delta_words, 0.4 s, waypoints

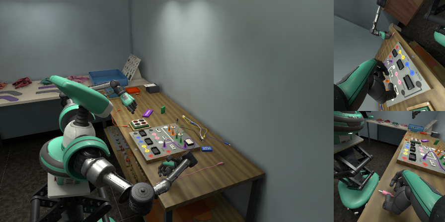R -27 841 996, -42 89 -20, -43 -1 90, 13, tips 17 27 106, 17 67 108, 6 44 74, -10 40 66, -21 39 60. L -231 665 1455, 36 91 21, -50 0 87, 13, tips 17 -27 106, 18 -67 108, 6 -44 75, -10 -40 66, -21 -39 60. Base. Camera 1667, 0 41 91, 100 0 0

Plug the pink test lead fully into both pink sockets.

R right 2 down 34 near 2 cw 1 open 1t500500501i500500500m499500500r500500500l500500500 L right 0t500500500i500499500m500500500r500500500l500500500 B500500500
